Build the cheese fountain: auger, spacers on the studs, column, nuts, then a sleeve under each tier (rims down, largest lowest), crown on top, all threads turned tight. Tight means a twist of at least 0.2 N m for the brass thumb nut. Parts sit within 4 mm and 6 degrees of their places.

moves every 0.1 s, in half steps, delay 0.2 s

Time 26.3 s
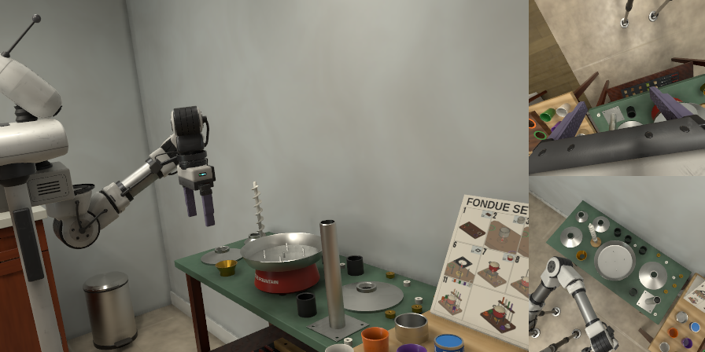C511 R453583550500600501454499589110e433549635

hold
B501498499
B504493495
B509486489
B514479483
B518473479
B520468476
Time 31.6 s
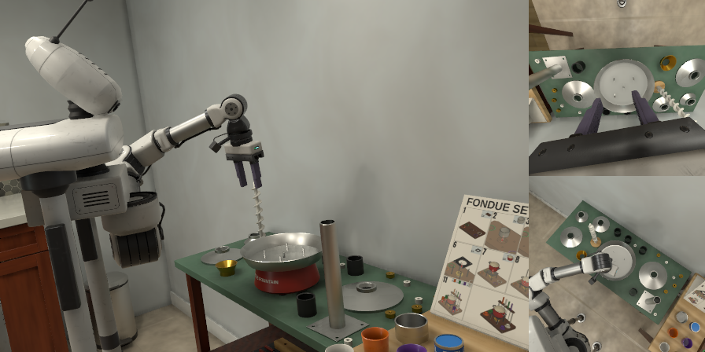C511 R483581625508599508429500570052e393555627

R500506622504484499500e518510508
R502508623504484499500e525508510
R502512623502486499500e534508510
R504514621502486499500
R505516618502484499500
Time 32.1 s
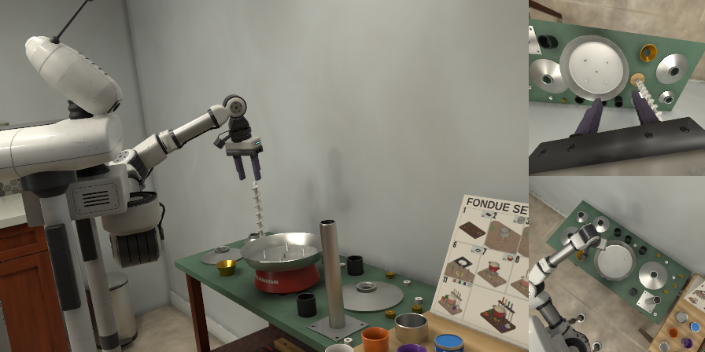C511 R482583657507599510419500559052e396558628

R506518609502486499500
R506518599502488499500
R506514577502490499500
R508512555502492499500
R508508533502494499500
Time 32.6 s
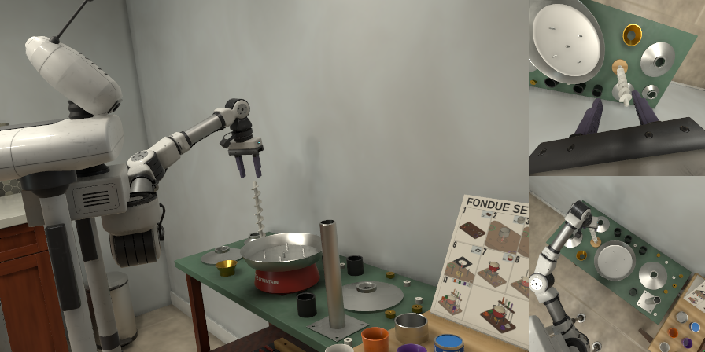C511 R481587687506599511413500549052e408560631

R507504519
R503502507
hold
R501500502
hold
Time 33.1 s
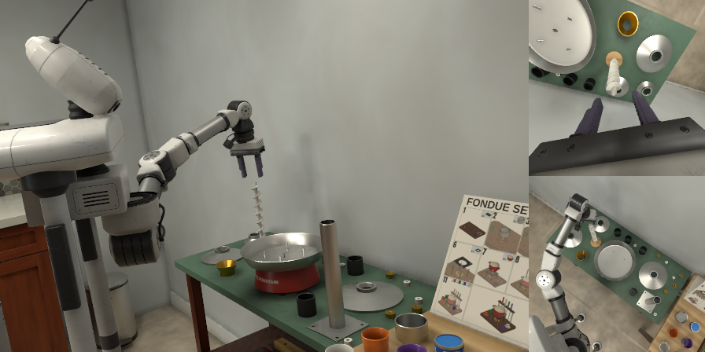C511 R482588696506599512411500545052e415561631

R502500499
hold
hold
hold
R504508499
R508520499
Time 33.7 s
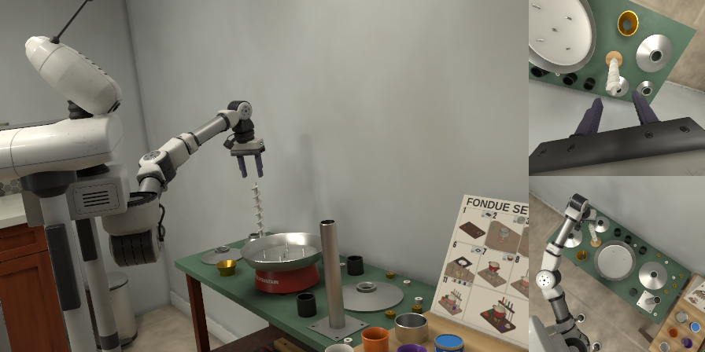C511 R482588696506599513411500545052e415561631

R508540499
R506556500
R503564501
R500562500
R500554500
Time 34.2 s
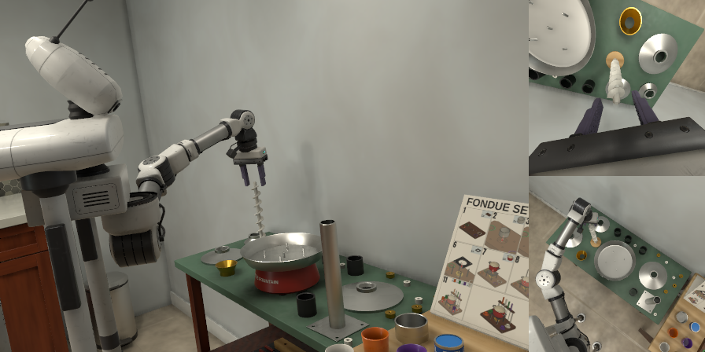C511 R484598696506599513411500545052e414565633

R500542500500500500465
R500528500
R500516500
R500508500
hold
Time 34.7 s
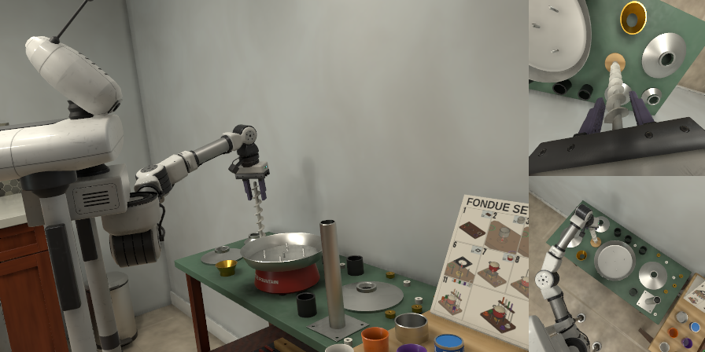C511 R484609696506599513411500545036e410571634

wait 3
R500498500
R500488500
R500472500
R502458499
R503442497
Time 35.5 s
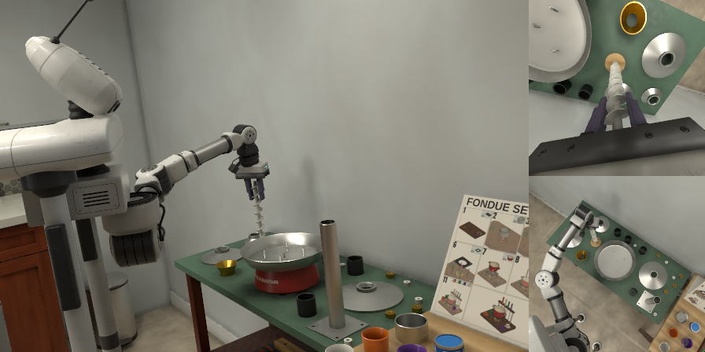C511 R484608696506599512411500545031e410571634

R503428492
R508414482502502499500
R518408468502506499500
R529410446502510499500
R534422427502510499500
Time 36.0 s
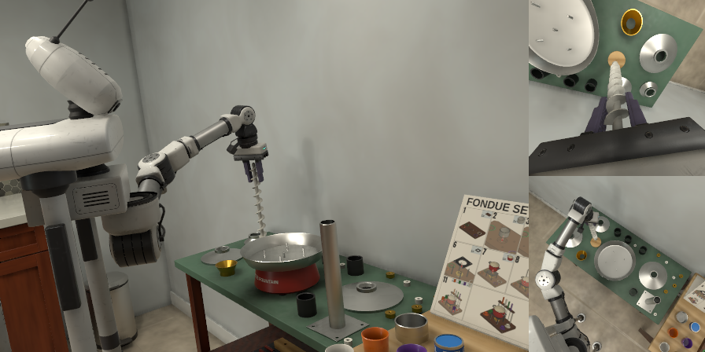C511 R485590693507599513411500546031e414563632

R538444408500508500500
R540466397498506501500
R541492394498506501500
R538512398496506501500
R532526411
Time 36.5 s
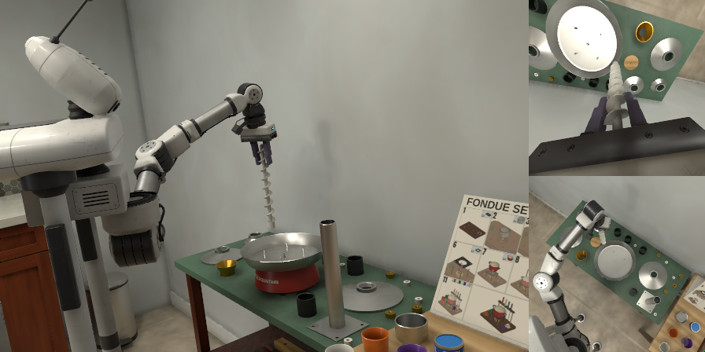C511 R495575671508599513415500552031e415554629

R530530426498504501500
R524528446
R517522461499502498500
R510514477
R504508488
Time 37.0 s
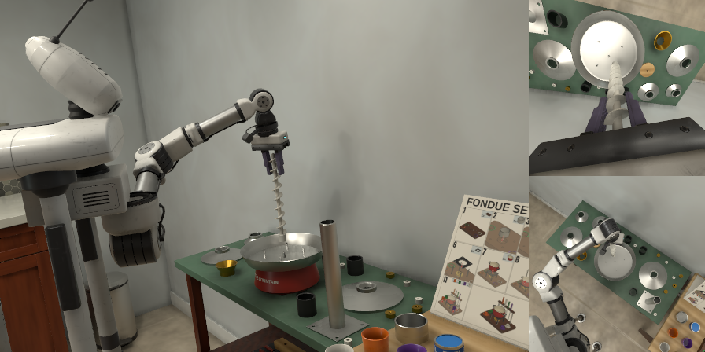C511 R502581651507599512417499555031e414555629

R502504495500502500500
hold
hold
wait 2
R496504489
R492512479
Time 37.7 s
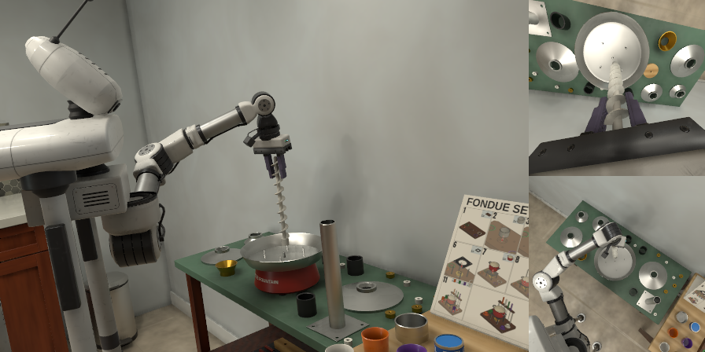C511 R503583649508599512417500556031e414556629

R491518478
R493520481
R496518489
R499516496
R500516500
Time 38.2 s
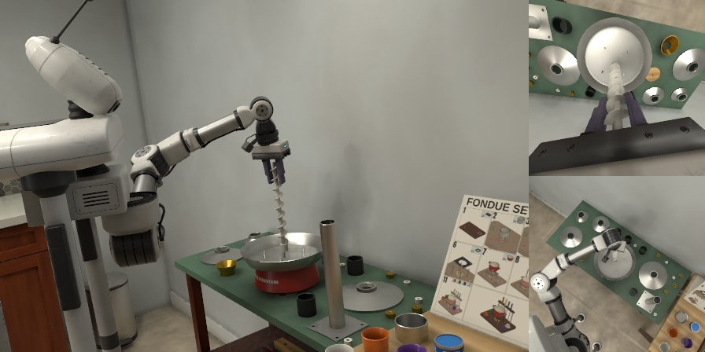C511 R502586644508599512417500556031e411557630

R500518500
R500518500
R500514500
R500508500
hold
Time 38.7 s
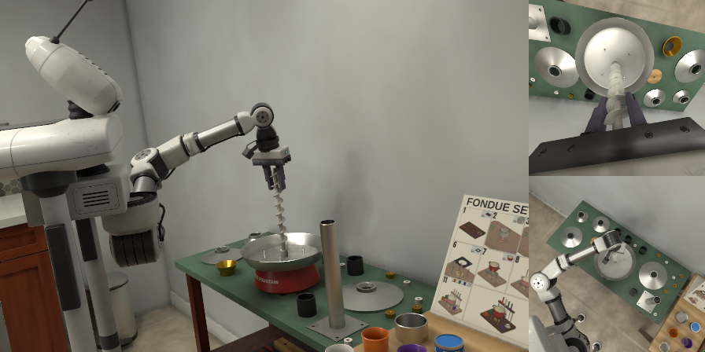C511 R501591644508599512417500556031e410559631

hold
R500502500500500500515
hold
hold
hold
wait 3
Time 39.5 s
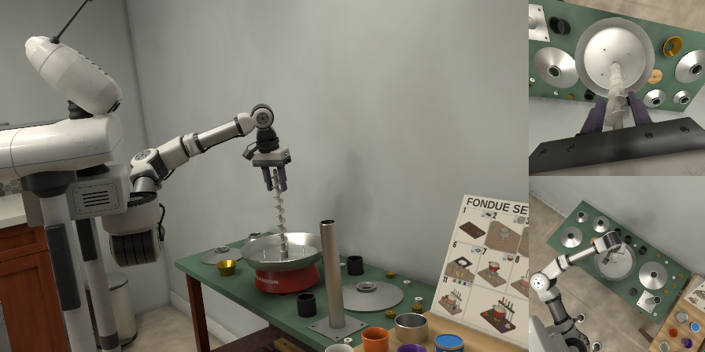C511 R501592644508599512417500556046e410560631

hold
hold
hold
hold
hold
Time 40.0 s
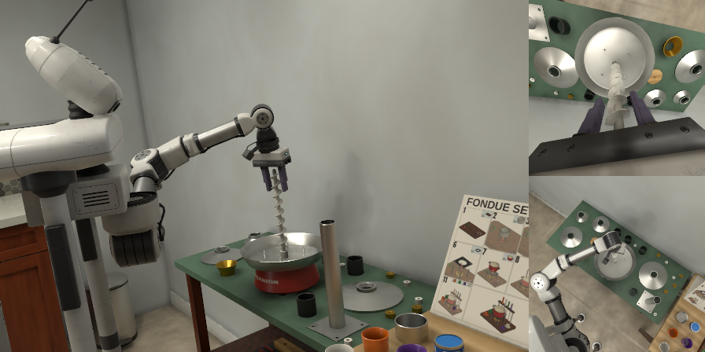C511 R501592644508599512417500556046e410560631

R505498507
R510494515
R516488524
R522484530
R530484529498498501500
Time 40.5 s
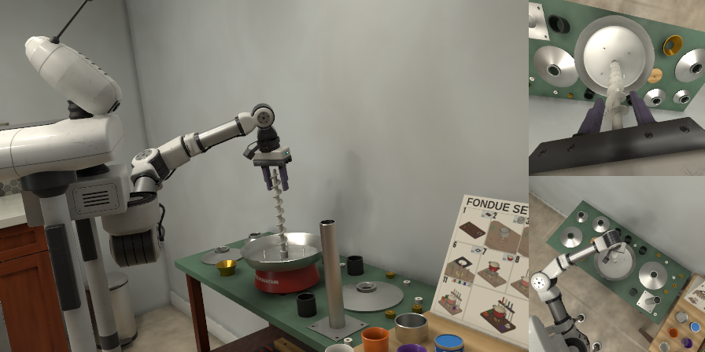C511 R502591646508599512417500556046e411559631

R538488522496494501488
R555502503493490505500
R571518483488486507500
R584530468486482508500
R587536460484480508500
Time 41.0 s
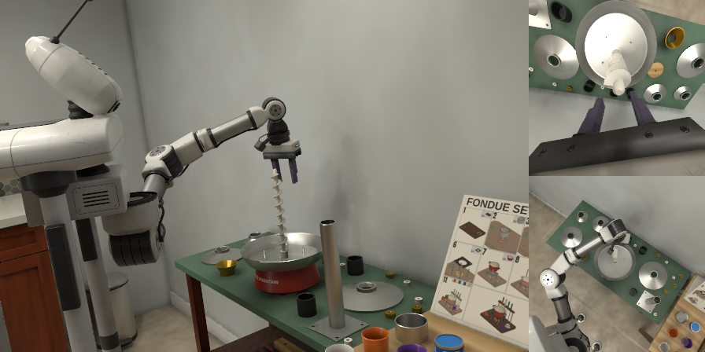C511 R511588651506599509415500553046e423558630

R587538454484478508500
R586542452483478506500
R584546446483478506500
R581548443482476505500
R577552438482476505500
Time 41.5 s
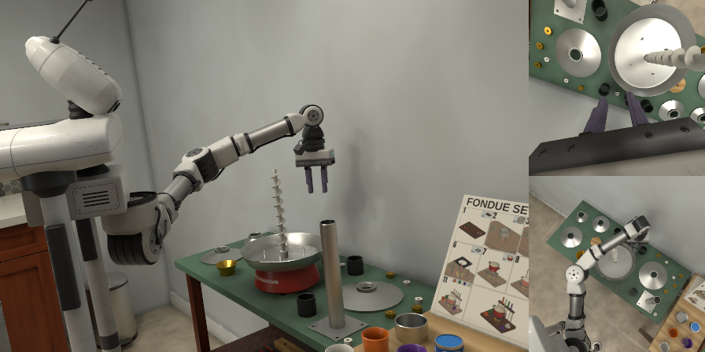C511 R534597640498600495407500536034e450563625

R572554436484476504500
R565558430485476501500
R560562428487474501500
R556564429487474501500
R553568430487474499500
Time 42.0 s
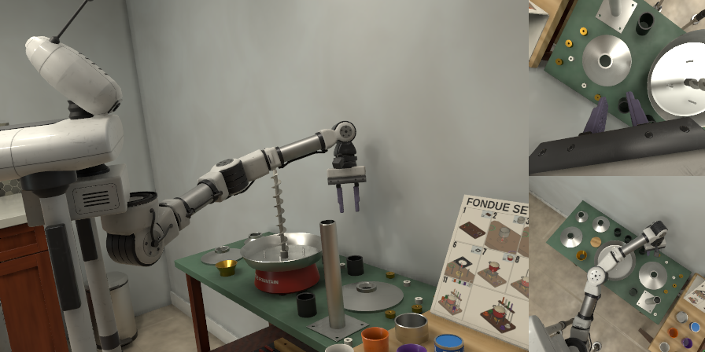C511 R554611624496598479401500515034e469572616

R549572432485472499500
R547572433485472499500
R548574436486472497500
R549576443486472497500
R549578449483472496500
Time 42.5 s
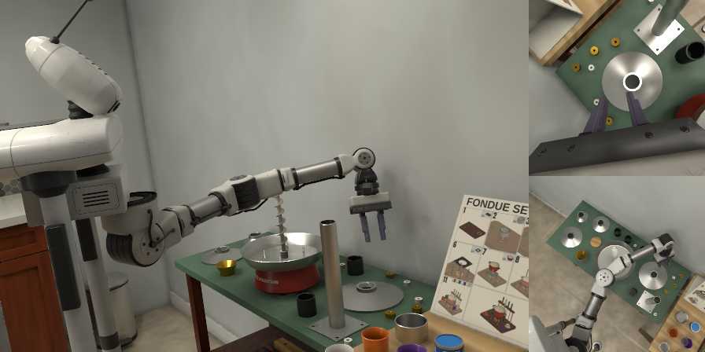C511 R567630605503594467400499490034e476584612

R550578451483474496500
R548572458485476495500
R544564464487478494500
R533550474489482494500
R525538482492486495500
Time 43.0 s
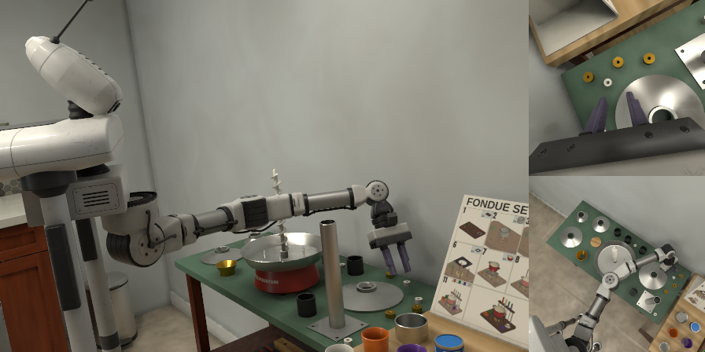C511 R580650591515589456406499467034e481597607

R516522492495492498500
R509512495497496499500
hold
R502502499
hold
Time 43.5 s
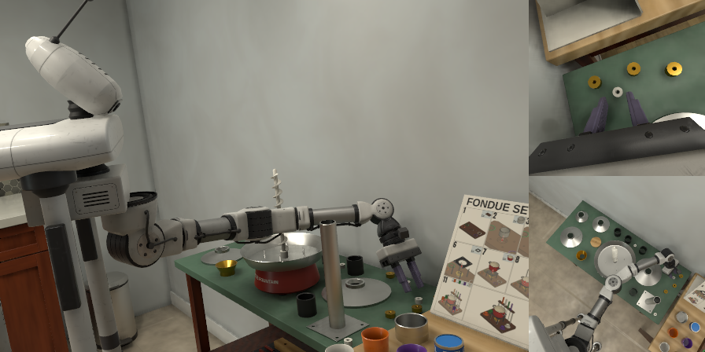C511 R586659587523585452410500457034e483603603

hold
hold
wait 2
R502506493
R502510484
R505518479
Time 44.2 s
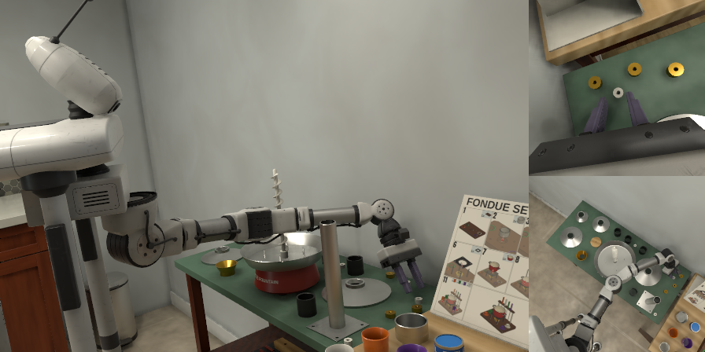C511 R587659587523585452410500456034e483603603

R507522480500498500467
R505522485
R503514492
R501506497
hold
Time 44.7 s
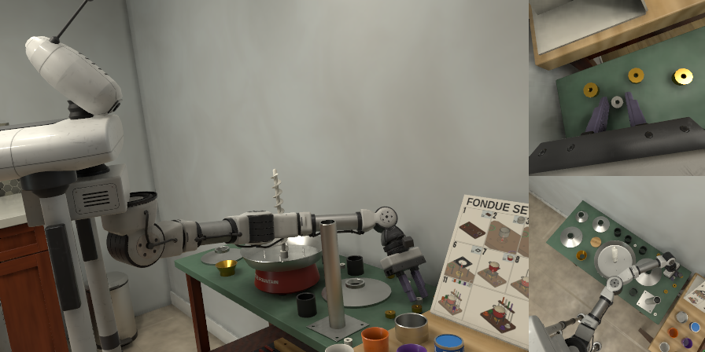C511 R588664582523585452410500456022e484606602

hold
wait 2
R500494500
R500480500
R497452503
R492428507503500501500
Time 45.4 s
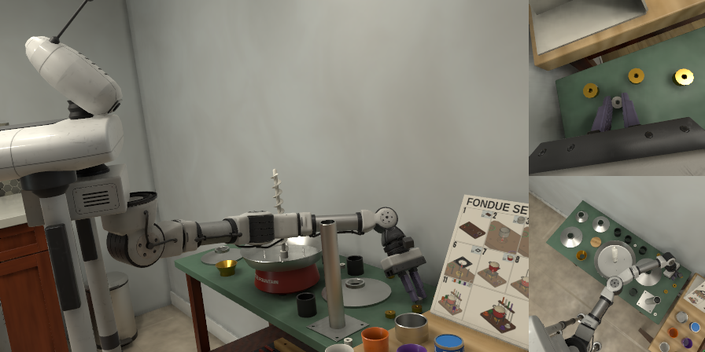C511 R588663582523585452410500456018e484606602

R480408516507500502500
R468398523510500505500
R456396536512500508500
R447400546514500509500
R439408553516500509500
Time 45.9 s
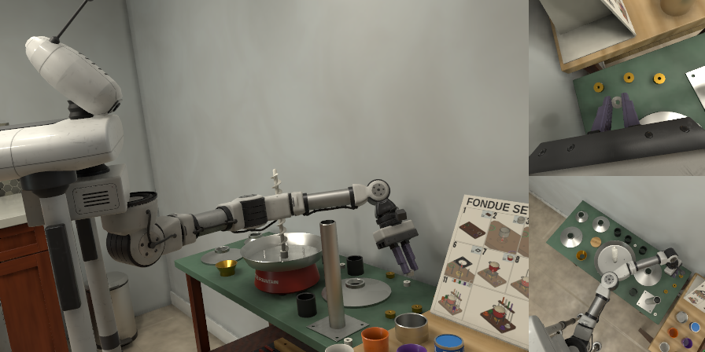C511 R583642586522588458411500455018e480596608

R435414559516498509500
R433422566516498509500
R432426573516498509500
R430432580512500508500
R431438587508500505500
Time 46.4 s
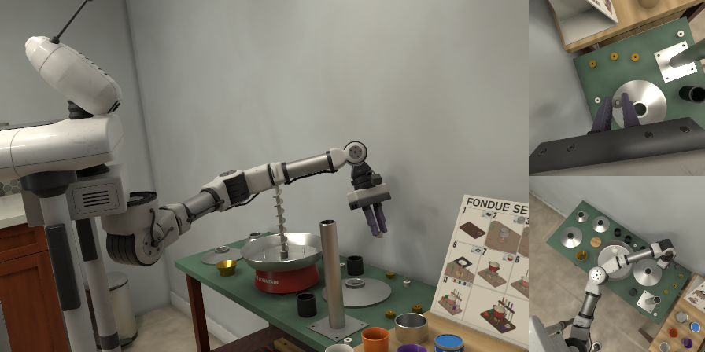C511 R566619602515595471411501454018e469579617

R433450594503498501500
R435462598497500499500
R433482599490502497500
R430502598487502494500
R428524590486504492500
